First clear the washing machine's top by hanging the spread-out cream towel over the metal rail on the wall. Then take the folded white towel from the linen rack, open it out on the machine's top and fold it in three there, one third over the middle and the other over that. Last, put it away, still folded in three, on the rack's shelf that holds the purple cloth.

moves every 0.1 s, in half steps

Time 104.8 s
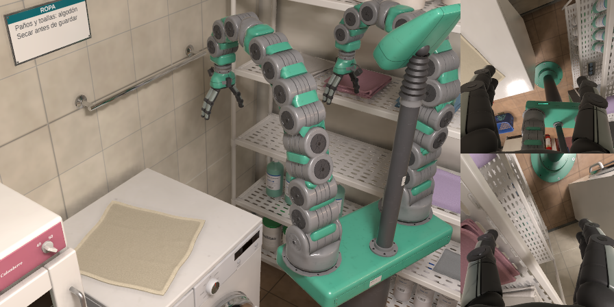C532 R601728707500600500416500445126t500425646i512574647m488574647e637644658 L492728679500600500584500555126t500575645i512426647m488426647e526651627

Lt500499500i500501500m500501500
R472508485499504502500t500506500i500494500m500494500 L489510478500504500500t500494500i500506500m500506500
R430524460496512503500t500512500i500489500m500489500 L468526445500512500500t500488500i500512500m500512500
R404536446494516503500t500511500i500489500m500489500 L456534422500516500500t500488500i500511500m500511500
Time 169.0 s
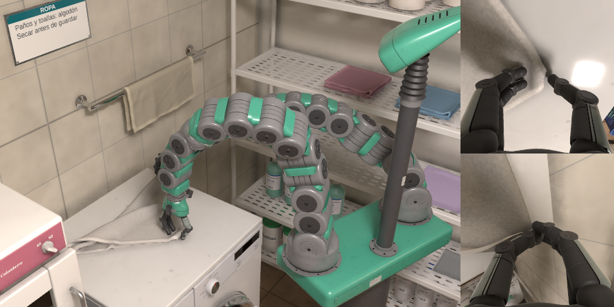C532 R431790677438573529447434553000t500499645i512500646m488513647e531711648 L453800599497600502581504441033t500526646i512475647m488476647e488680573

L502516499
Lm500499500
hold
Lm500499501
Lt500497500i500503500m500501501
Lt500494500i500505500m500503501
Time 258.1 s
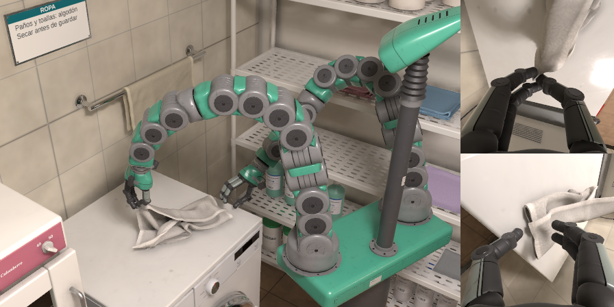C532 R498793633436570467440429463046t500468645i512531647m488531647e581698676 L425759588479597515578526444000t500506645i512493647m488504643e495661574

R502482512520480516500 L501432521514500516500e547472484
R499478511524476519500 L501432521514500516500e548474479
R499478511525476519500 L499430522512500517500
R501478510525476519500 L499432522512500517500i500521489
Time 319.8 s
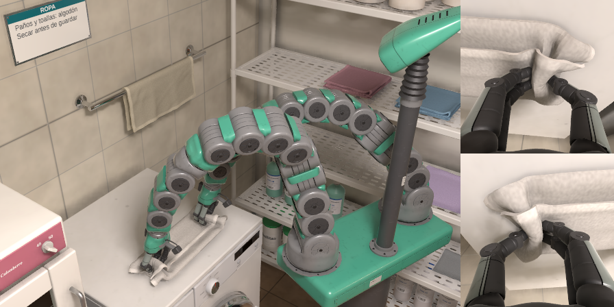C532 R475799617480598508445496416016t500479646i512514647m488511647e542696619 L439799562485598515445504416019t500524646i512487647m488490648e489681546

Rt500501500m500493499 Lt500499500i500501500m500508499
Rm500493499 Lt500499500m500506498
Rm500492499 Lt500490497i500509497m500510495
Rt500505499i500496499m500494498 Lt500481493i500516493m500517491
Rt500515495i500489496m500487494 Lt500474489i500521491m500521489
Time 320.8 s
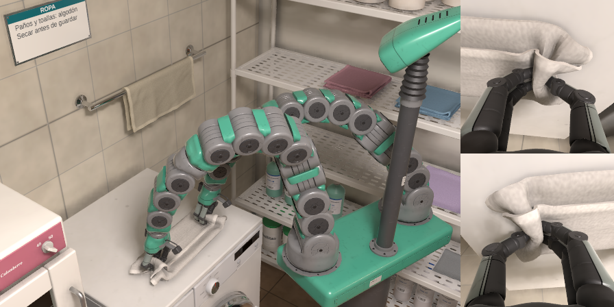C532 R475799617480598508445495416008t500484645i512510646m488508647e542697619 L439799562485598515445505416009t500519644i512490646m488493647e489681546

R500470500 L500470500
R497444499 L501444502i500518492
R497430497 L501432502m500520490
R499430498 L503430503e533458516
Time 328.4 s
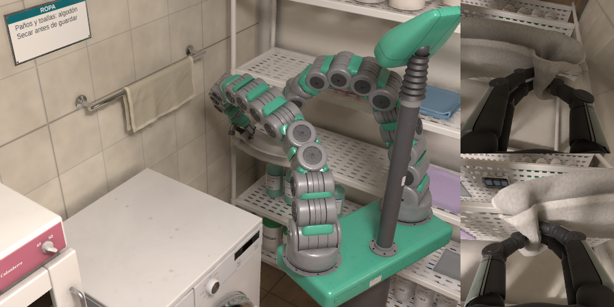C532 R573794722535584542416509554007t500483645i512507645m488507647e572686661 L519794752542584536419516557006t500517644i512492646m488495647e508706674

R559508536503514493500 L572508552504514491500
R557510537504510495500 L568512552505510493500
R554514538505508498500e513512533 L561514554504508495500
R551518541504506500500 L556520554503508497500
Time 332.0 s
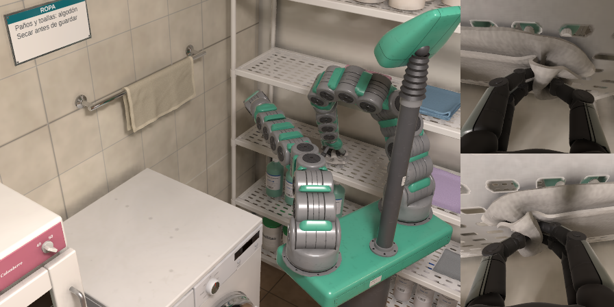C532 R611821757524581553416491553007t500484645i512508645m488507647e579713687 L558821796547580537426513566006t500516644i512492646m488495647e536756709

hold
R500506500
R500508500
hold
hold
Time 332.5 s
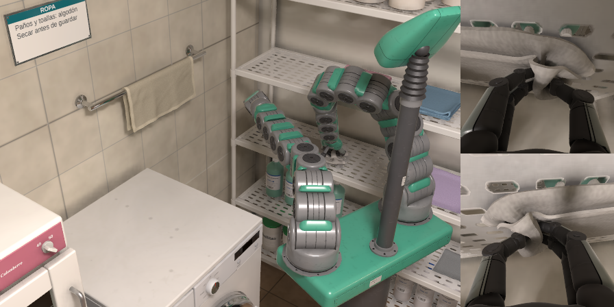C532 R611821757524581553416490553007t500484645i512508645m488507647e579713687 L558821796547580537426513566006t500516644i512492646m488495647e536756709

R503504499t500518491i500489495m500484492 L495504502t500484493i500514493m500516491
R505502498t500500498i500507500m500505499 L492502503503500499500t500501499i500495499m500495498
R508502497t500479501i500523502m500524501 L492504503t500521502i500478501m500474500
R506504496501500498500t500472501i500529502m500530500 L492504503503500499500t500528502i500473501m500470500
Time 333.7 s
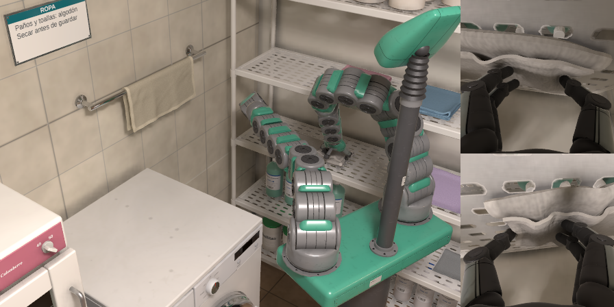C532 R614822755525581553416491553062t500460645i512542646m488536646e579714685 L554821799549577541426512566062t500541645i512458646m488465646e533760709

R508500497 L495504502503500499500m500513498
R506502496t500513498i500485498m500489498 L495504502t500487498i500514498m500511498
R506502496i500489499m500492499 L494502504501498498500i500510499m500508499
R506502496t500501501i500492500m500495500 L494502504503498497500t500498501i500507500m500505501
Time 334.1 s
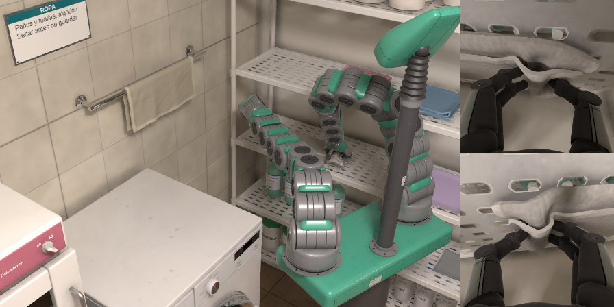C532 R615822754525581553416490553032t500477643i512530645m488522644e579715684 L553821799549576542425512566032t500524643i512472646m488478644e532761708

R506502496t500499501m500499501 L492500505t500501501m500502501
R506502496t500498501i500494500 L493500506503500499500i500504500
R508502497t500498501i500494500m500501501 L493502506503500499500t500502501m500500501
R508502497t500497501i500494500 L492502503t500502501e496496499
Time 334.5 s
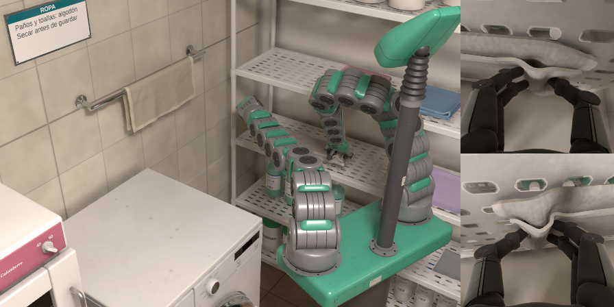C532 R616821753524581553416490553036t500475644i512531647m488523646e579715683 L552821800550575544425511566033t500525644i512471647m488479646e530763708

Ri500494500m500501501 L495502502t500502501i500504500m500499501
Rt500498501 L497502501502500501500t500502501
R501502498i500494499 L499502502
Rt500499500m500501500
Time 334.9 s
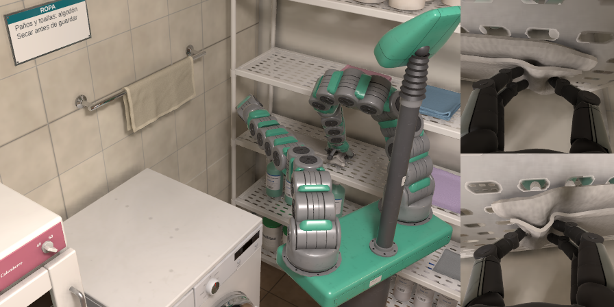C532 R617821753524581553416490553039t500472645i512532647m488524647e579715683 L551821800550574544425511566035t500526645i512471647m488478646e530762708

R500504500t500499500
hold
Rt500499500 Lt500502500i500503499
R503502499t500495501i500499500m500505501 Lt500506501i500499500m500494501
R505502498t500488501i500507500m500514501 L497502503503500499500t500514501i500491500m500484501
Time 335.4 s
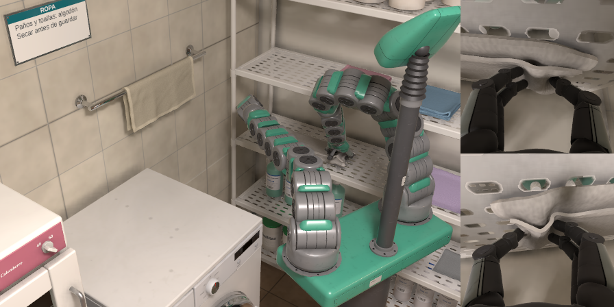C532 R617821753524581553416490554045t500469646i512534647m488527647e579715683 L551821801550574544425511566039t500529645i512470647m488476647e530762708

R503502497t500484500i500512500m500519500 Lt500518501i500485500m500479500
R503502497i500511499 L497502503501500498500t500516500i500486499m500482499
R503500499500498500500i500510499m500509499 L497502503501500498500t500513499i500488499
R503500499i500507500 L497502503503500497500t500511499i500491499
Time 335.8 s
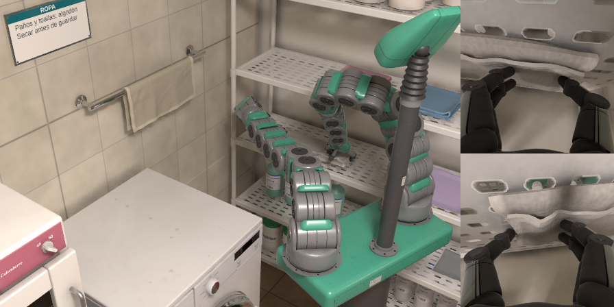C532 R618821752524581554416490553072t500455645i512545646m488544647e580715682 L551821801551573545426511566071t500544645i512456646m488456647e529764708

R503500497i500505500 Li500493500e489502500
L497502503501500498500t500507500e487498501
R503500497 L497502503501502498500e482496502
R503500497i500501500 L495500502i500499500e483498500
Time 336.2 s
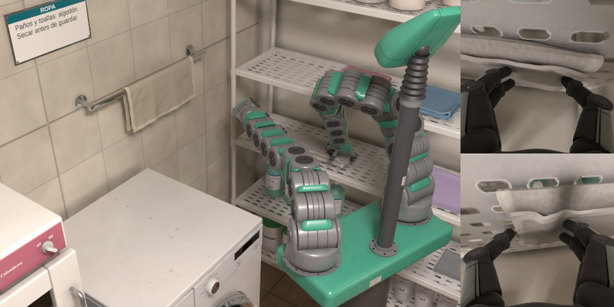C532 R619821751524581554416490553075t500454645i512549646m488545647e580715682 L550821802552572546426511567078t500548645i512452646m488455646e527763708

R505500498i500499500 L497502501501500496500t500502500i500499500m500501500
R505500498i500498500 Lt500495500i500503500m500504500
Ri500497500 L500502500t500490500i500507500m500507500
Ri500496500 Lt500487500i500509500m500508500e491508501
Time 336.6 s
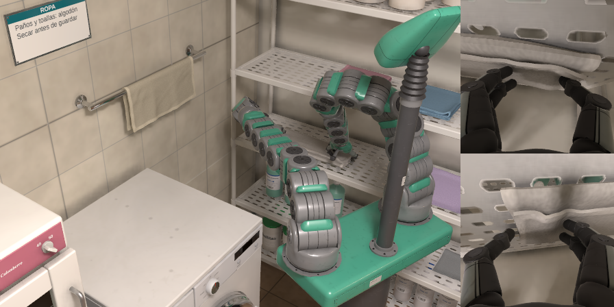C532 R619821751524581554416490553075t500454645i512549646m488545647e580715682 L550821802553570547426511567068t500542645i512455646m488459646e525763708

Ri500496500 Li500509500m500507500e491504501
R500502500i500495500 L500502500i500507500m500505500e492502499
Lt500497500i500506500m500504500
Lt500498500i500505500m500503500
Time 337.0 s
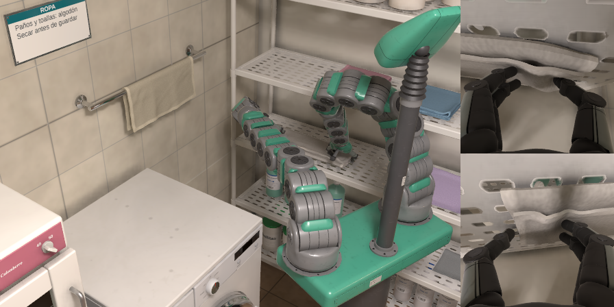C532 R619821751524581553416490553074t500454645i512546646m488545647e580716682 L550821802553571547426512567054t500535645i512461646m488466646e524763708

Ri500496501
Rt500497500i500499501m500502500 Lm500502500
R500498500 Lt500503500i500501500m500498500
R500496500t500498500 L501500498t500509501i500495500m500491500
R500496500 Lt500513501i500492500m500487500
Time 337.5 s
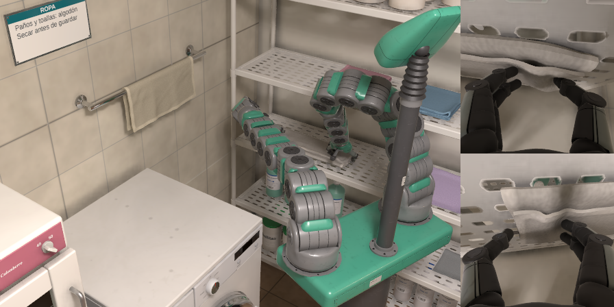C532 R619821751524581554416490553077t500452645i512546647m488546647e580715682 L550821802553570547426512567057t500537645i512461647m488464647e524762708

R501494498 L498496499t500512500i500491500m500489500
R498480495i500500499 L498482495t500510500i500492500
R493464491i500501499 L497466490t500507500
R490452487i500502500 L496450488i500499500
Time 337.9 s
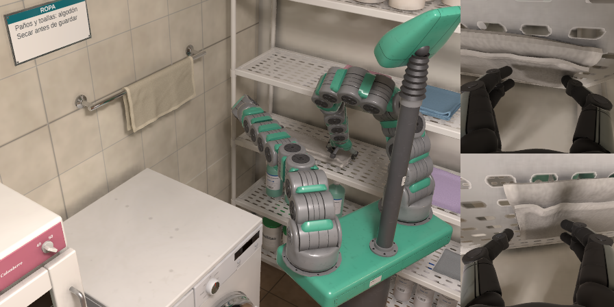C532 R618817750524581553416490553077t500452645i512545646m488546647e582710680 L549817801554570547426512567080t500550646i512452647m488454647e524756707

R487448484 L490444481499500502500t500499500i500501500
R469450475497500503500 L483446466495498509500e512414479
R456452464493498506500 L481446450490498513500t500497500e520398471
R449450459491500507500 L481448439488496515500e514392465
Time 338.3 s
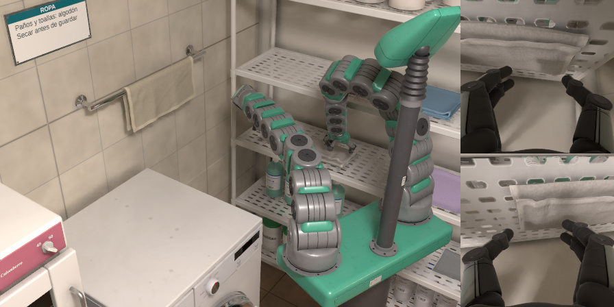C532 R612806744521583552415489552078t500452645i512547647m488546647e588695675 L546806794549574545425510565079t500549646i512452647m488454647e526737703

R448450458489500506500 L477450433487496516500t500499500
R445452459490500509500 L477448433486496518500
R445452459490500509500 L473448436486496518500
R446452458489500506500 L475450437486496518500
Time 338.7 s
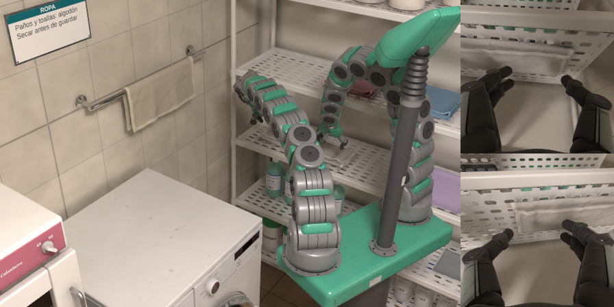C532 R601795735516588546416488553078t500452645i512547647m488546647e597680670 L541795779538583541422506562078t500548646i512452647m488454647e527715693

R446452458489500506500 L474450434486496518500
R448452458490500509500 L475448437488496519500
R451456462490500509500 L474456439487496516500
R469472475 L484468464492496510500
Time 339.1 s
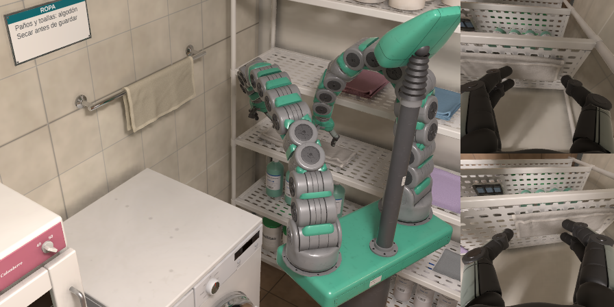C532 R589785726511591539417487554078t500452645i512547647m488546647e604671667 L535785765526590535419500559078t500548646i512452647m488454647e529698683

R490492492 L492492488496498505500
R498502499
hold
L500500500
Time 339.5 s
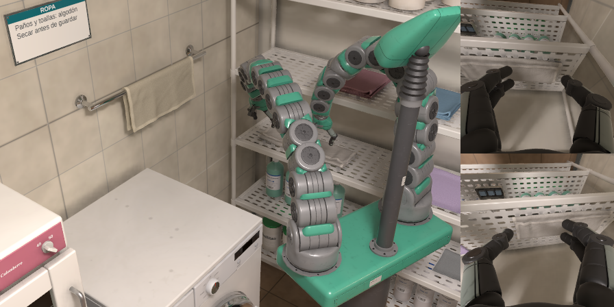C532 R588784725510592538417487554078t500452645i512547647m488546647e605670667 L534784764524591534419500558078t500548646i512452647m488454647e530697683

hold
hold
hold
hold
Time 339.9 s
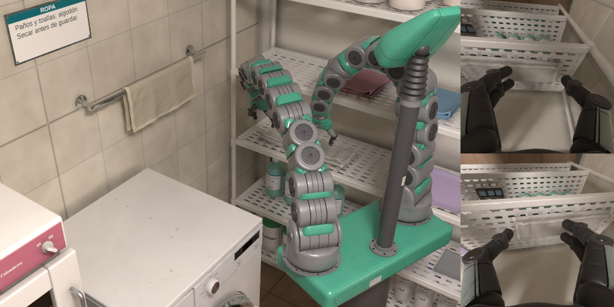C532 R588784725510592538417487554078t500452645i512547647m488546647e605670667 L534784764524591533419500558078t500548646i512452647m488454647e530697683

hold
hold
hold
hold
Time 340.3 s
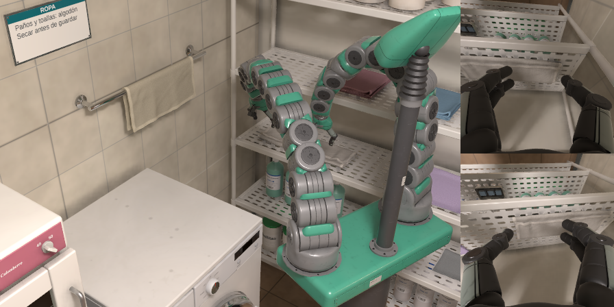C532 R588784725510592538417487554078t500452645i512547647m488546647e605670667 L534784764524591533419500558078t500548646i512452647m488454647e530697683

done
